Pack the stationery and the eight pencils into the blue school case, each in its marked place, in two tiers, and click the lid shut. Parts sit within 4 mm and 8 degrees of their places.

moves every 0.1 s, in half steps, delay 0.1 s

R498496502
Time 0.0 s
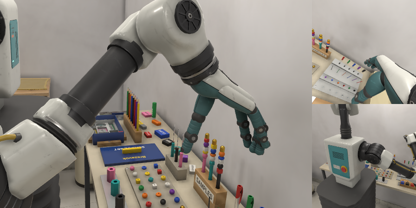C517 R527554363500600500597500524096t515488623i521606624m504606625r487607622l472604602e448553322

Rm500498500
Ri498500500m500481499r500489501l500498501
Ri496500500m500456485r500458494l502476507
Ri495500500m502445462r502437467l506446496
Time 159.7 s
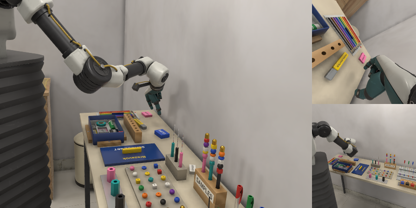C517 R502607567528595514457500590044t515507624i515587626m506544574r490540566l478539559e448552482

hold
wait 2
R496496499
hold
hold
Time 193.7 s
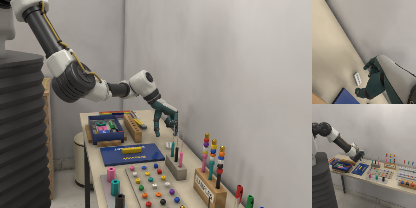C517 R513613515508594466584512553039t515510625i516584625m506543574r490541566l479539559e442549454

R497496494522426519500
R504496487521434515500
R506496489516450511500
R508496488514462510500
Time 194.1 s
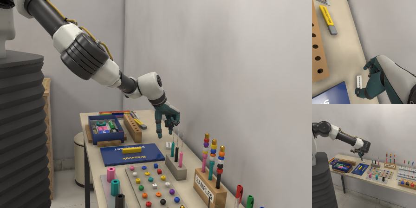C517 R513613514510598482551510585039t515510625i516584625m506543574r490541566l479539559e453528443

R508496488512466508500
R508496488510468508500
R508496490510470508500
R506496491508472509500
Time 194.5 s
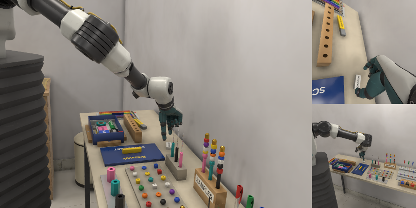C517 R514613512507599490532507594039t515510625i516584625m506543574r490541566l479539559e457520444

R505496491507472507500
R503498491507472507500
R503496493508472509500
R503496495508474509500
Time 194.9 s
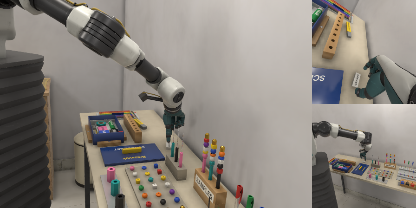C517 R516613510503600497511502599039t515510625i516584625m506543574r490541566l479539559e461518448

R502496498505482507500
hold
hold
hold
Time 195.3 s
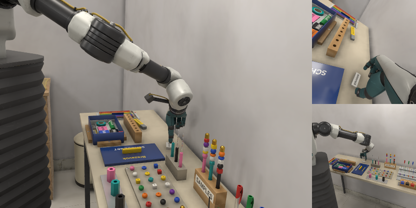C517 R517613510500600500503500600039t515510625i516584625m506543574r490541566l479539559e461521451

R494514499500498500500
R494532499500496500500
R494542501500496500500
R496538503
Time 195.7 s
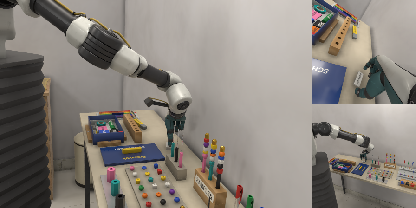C517 R516618509500600500501500600039t515510625i516584625m506543574r490541566l479539559e460526452

R496522503
hold
hold
hold
Rt500511500i499488500
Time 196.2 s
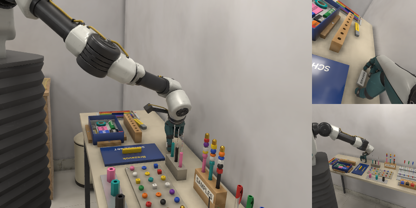C517 R516622509500600500500500600039t515510625i516584625m506543574r490541566l479539559e457532455

hold
Rt500511500i500489500
Rt500498500i500499500
Rt501502499i501495499m500500499r500500499
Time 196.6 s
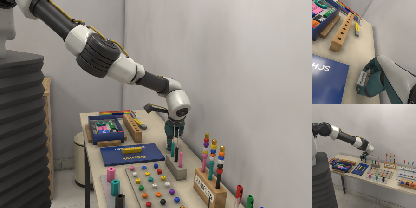C517 R516622509500600500500500600027t515517625i515575626m506543574r490541566l479539559e457532455

Rt501507498i501491498m500500497r500500497l500500498
Rt501512498i501489498l501500497
Rm500500497r500500497
R496486501t500512498i501489498m500500497r500500497l501501498
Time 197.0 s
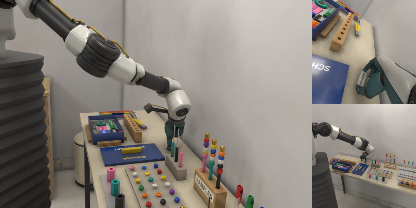C517 R516622509500600500500500600026t515517624i515573625m506543571r490540563l479539557e457532455

R496468501m500500497l500500498
R484452511498500500500m500500497r499500497l500500498
R459448532494500503500m500500497l500500498
R428452551493500505500m500500497r500500497l500501498
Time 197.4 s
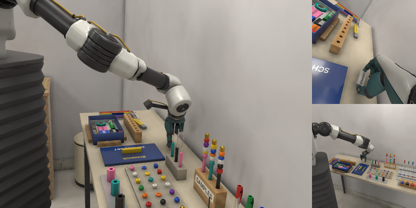C517 R514616511500600499500501600026t515518624i515573625m506543568r490540560l479540555e460523450

R408460563491500506500
R394468567492498503500t501511499m500500497r500501498l500501498
R390472564496494501500
R385474559500488498500
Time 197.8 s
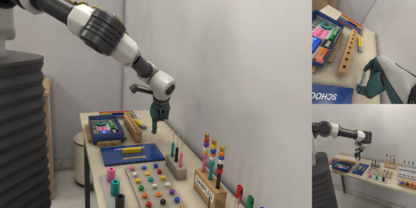C517 R498610521497600494500506600026t515518624i515573625m506544565r490541558l478541553e462515447

R383478551503484493500m500501499r500501499l500501499
R378484546509482492500
R375490542513480496500
R379496538516482499500m500501500r500501499
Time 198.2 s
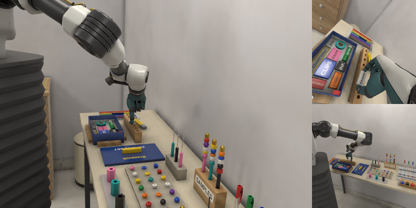C517 R475606532501600496489504599026t515518624i515573625m506544563r490542557l478542551e457518443

R379500538519482503500
R384506535519482505500
R394508535517484507500
R413508528513488506500
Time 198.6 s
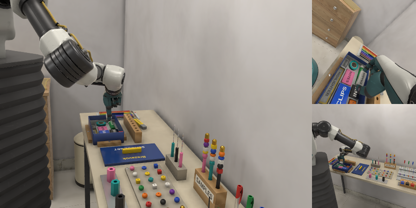C517 R448606540500600510475490596027t515518624i515573625m506545563r490543556l478542551e434543438

R437506521511492506500
R462502513507494505500
R483500507
hold
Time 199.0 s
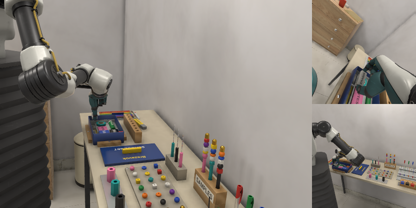C517 R436607544496599516471483594027t515518624i515573625m506545563r490543556l478542551e424550439

hold
hold
hold
R498500502
hold
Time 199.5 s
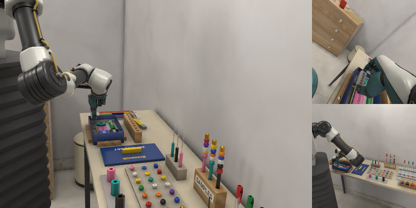C517 R436608544495599516471483594027t515518624i515573625m506545563r490543556l478542551e424550440

R499500504
hold
hold
hold
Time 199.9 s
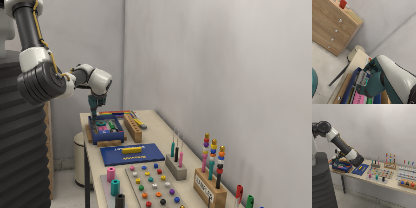C517 R436608544495599516471483594027t515518624i515573625m506545563r490543556l478542551e424551440

R498512502
R498528500500498500500
R496538501
R496540503
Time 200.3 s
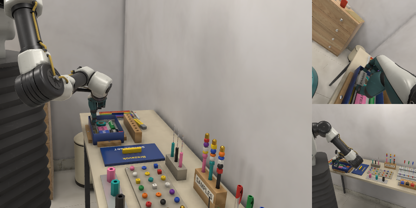C517 R436612544495599516470483594027t515518624i515573625m506545563r490543556l478542551e422552441

R496534503
R496524503
R498510502
hold
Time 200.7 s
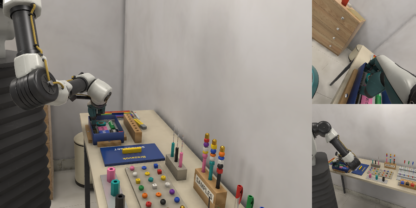C517 R436618544495599516470483594027t515518624i515573625m506545563r490543556l478542551e417556443

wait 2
Rt500506499i501494499
Rt499500500i500499500
Rt500498500i500502500
Rt500496500i500504500
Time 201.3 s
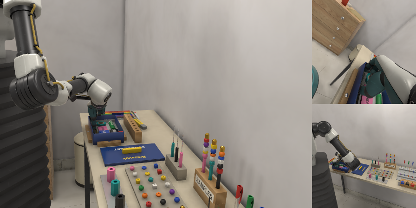C517 R436618544495599516470483594028t515517624i515574625m506545563r490543556l478542551e417556444

Ri500504500
hold
Ri500502500m500499504r500500503l501498502
Rm500498507r500499504l500499503
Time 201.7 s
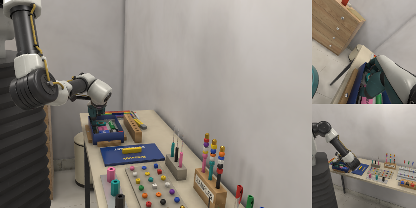C517 R436618544495599516470483594033t515513624i515578625m506545563r490543556l478542551e417556444

R500496500507498503500m500498507r500498507l501498506
R500494498517498505500t500501500i500501500m500500506l500499504
R501492496524500508500m500500505r499500504
R501490494526500508500r500500502l500500502
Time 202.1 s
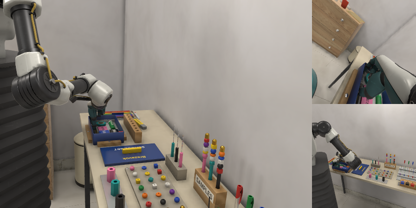C517 R436618544493597521469478592033t515513624i515579625m506543571r490541563l479540556e420554442

R501490494526500508500m500500502r500500502
R501492494526500508500
R501492496526500508500r500500502l500500501
R502492498524500508500
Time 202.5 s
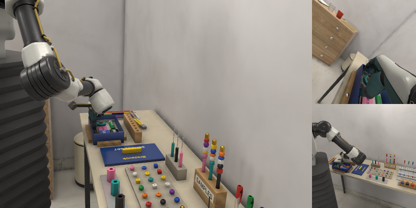C517 R436616543488591539471460587033t515514624i515580625m506543574r490541565l478540558e428546437

R501490504519500507500
R496492513511500504500l501499501
R493494519
R491496520
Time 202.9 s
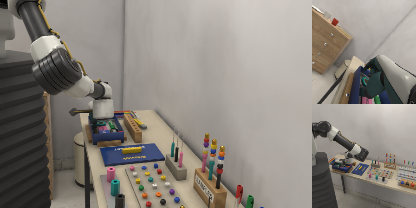C517 R436615544485585551473447581033t515514624i515580625m506543574r490541566l479539559e434543438

R491498520
R493498519
R495498517
R496498513
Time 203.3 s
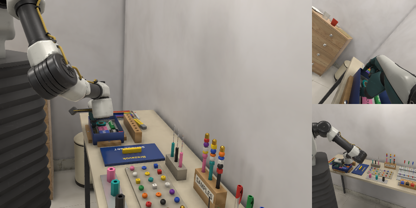C517 R435615547484585551473447581033t515514624i515580625m506543574r490541566l479539560e431545439

R497498505
R498496498
R499486496
R500464498
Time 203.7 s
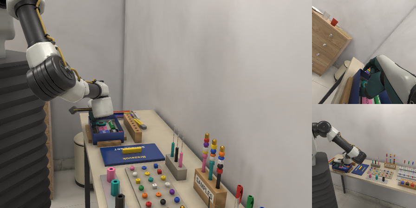C517 R435615547484585550473447581033t515514624i515580625m506543574r490541566l479539560e430546439

R500446500
R498444502
R499456504
R497476505
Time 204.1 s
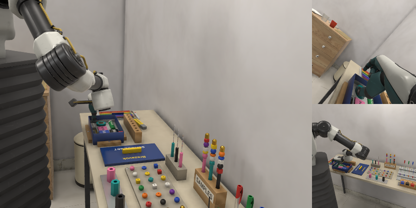C517 R435605546484585550473447581033t515514624i515580625m506543574r490541566l479539560e441535436

R497490505
hold
hold
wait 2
R497498507
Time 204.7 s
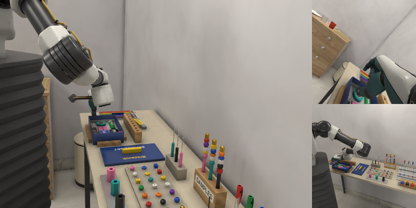C517 R435603546484585551473447581033t515514624i515580625m506543574r490541566l479539560e442533436

hold
R497498507
hold
hold
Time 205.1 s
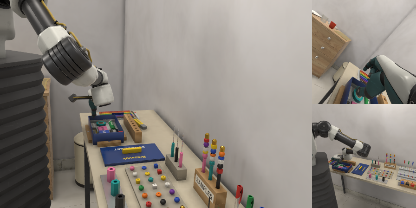C517 R435603547484585551473447581033t515514624i515580625m506543574r490541566l479539560e441534436

R516496511496494501500t500496500i500504500
R538492520490488502500t500484500i500516500
R569488533482480501500t501476499i501525499
R591486541476474500500t501479498
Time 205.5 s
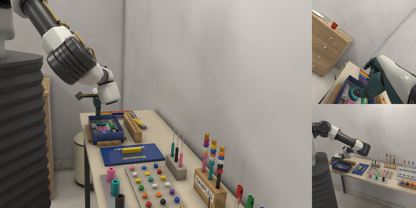C517 R442602549480588544467452581055t515500625i515595626m506543574r490541566l479539560e446535441

R606488546471476497500
R612494547469482495500i500502499
R614510545466492492500
R611526543464502490500
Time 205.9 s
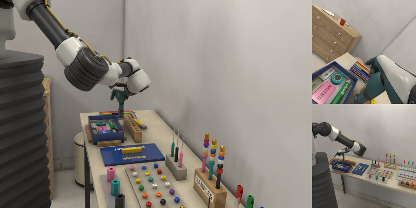C517 R465602558478595522456470585070t515488623i516603625m506543574r490541566l479539560e449546462

R600542539461508487500
R586550536463508486500
R561544526470504489500
R540532517478502492500
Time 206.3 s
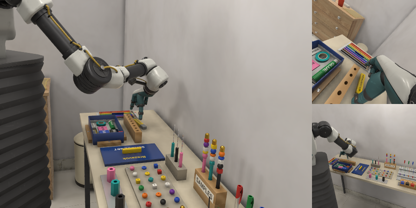C517 R482611564484599501458493591070t515488623i515601625m506543574r490541566l479539560e448553483

R521516506486500492500
R506504501
hold
hold
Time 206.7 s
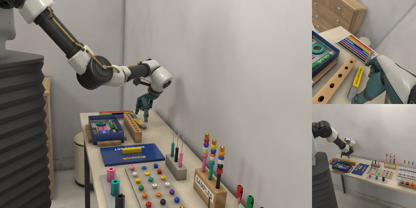C517 R486614565488599493458501591070t515488623i515601625m506543574r490541566l479539560e447553495

hold
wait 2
R497496496
R497494494
hold
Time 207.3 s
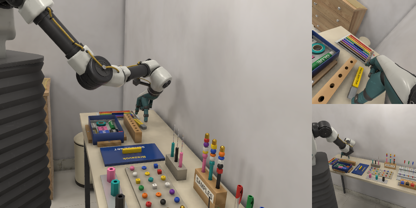C517 R486614565488599493458501591070t515488623i515601625m506543574r490541566l479539560e447553494

hold
hold
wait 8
Ri503503500
Rt500499500
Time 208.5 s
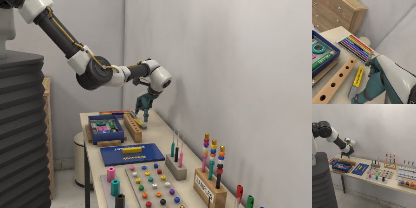C517 R486614564488599493458501591070t515488623i516602625m506543574r490541566l479539560e447553494

hold
Rt499498500i503505499
Rt499497499i503505498
Rt499495498i503505498
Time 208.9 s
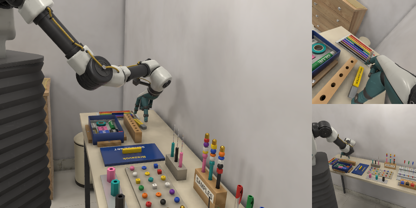C517 R486614564488599493458501591075t515485622i520607624m506543574r490541566l479539560e447553494

Rt500495498i502502499
Ri501502499
hold
hold
Ri500503499
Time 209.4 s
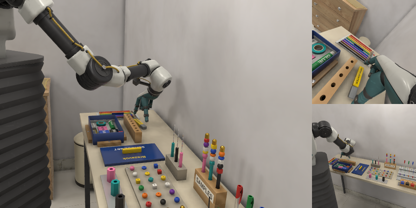C517 R486614564488599493458501591078t514481620i522604625m506543574r490541566l479539560e447553494

Ri500503499
hold
R498506500i500502499
R498524500i500502499
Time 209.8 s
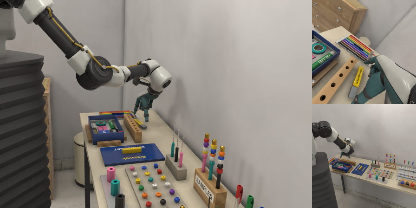C517 R486614564488599493458501591079t514480620i522606624m506543574r490541566l479539560e447553494

R496538501
R496540501i500502499
R498528500
R498512498
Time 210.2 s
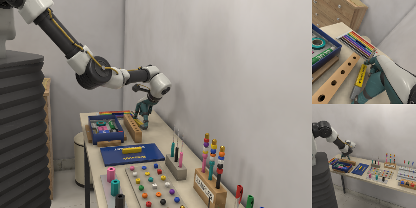C517 R486622564488599493458501591079t515480620i522604625m506543574r490541566l479539560e445554498

R498502498
Rt499503501
Rt499505502
Rt500508503
Rt501511504i499503499
hold
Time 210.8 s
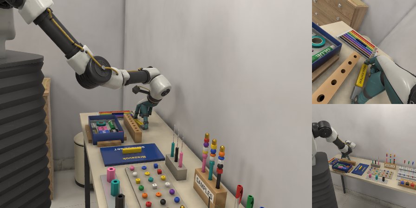C517 R486622564488599493458501591080t515480620i522604625m506543574r490541566l479539560e445554498

hold
Ri499501499
hold
Ri500498501
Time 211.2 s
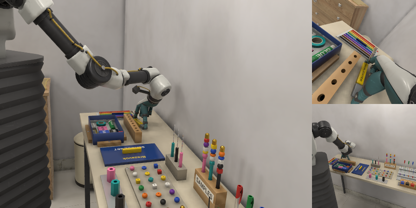C517 R486622564488599493458502591078t516484621i521610623m506543574r490541566l479539560e445554498

hold
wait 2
R496480499
R496458499500500502500
R492430491501508504500
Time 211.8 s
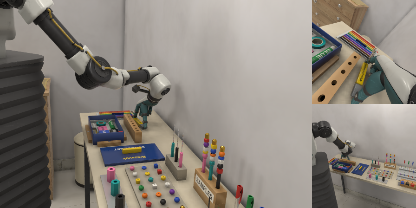C517 R486620564488599493458502591075t516487622i521609623m506543574r490541566l479539560e445554498

R480414477499516508500t500504501
R449428454500518512500
R436458450500512512500
R456484467
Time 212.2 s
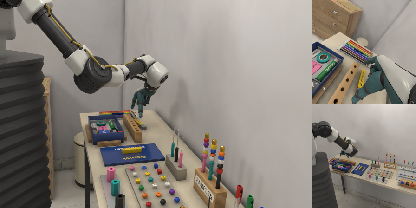C517 R480607558482598494467500594069t516491624i521608623m506543574r490541566l479539560e448552482

hold
hold
R510506512500496498500t499497500i496499500
R520516521499494494500t499496499i494498500
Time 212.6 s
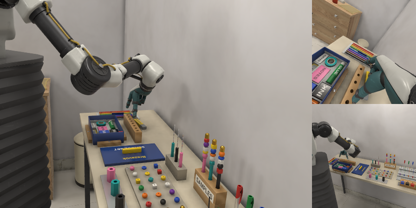C517 R477606556481598494467499595069t516492624i520607623m506543574r490541566l479539560e448551475

R532526531501490492500i495498500
R539532536501486492500i498499500
R534528533501486492500t500499500
R525520526501490494500
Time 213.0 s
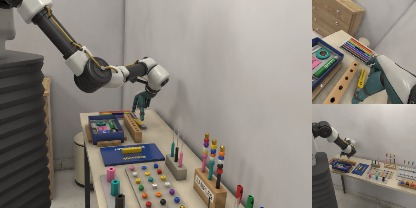C517 R485613563486599493460501592072t515488623i515606624m506543574r490541566l479539560e447553491

R512510512
R503500504499498496500
R498496498500500498500
hold
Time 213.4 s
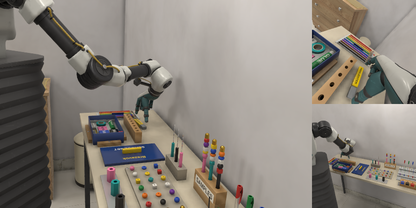C517 R486614565488599493458502591072t515488623i515606624m506543574r490541566l479539560e447553495

hold
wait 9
Rt499493497i503506498
hold
Rt500494498i503505498
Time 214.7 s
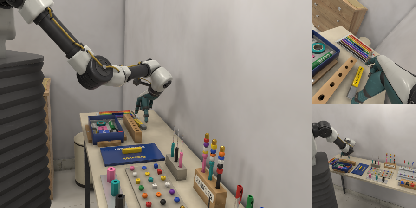C517 R486614564488599493458501591074t515486623i516607623m506543574r490541566l479539560e447553495

Ri503505498
Ri503505498
Ri504505498
Ri503504498
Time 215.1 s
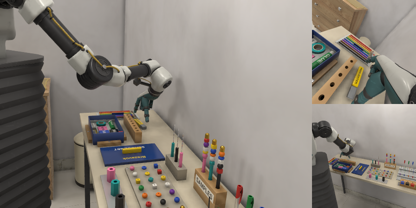C517 R487614564488599493458501591083t514481620i520615620m506543574r490541566l479539560e447553495

Ri501502499
Ri500502499
Ri500502499
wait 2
R496514499500502500500
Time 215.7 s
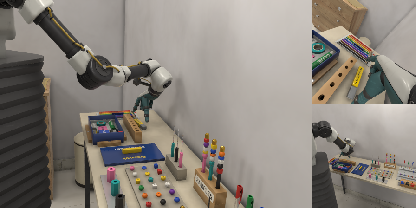C517 R486614565488599493458501591086t514481620i522619618m506543574r490541566l479539560e447553495

R495530497500504498500
R495538497
R497536496
R498520498
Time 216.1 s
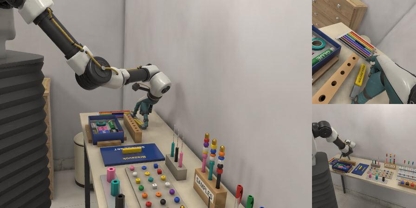C517 R486621564488599493460502591086t514481620i523619618m506543574r490541566l479539560e446554496

hold
R498496500
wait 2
Rt501508503i499495502
Ri499495503
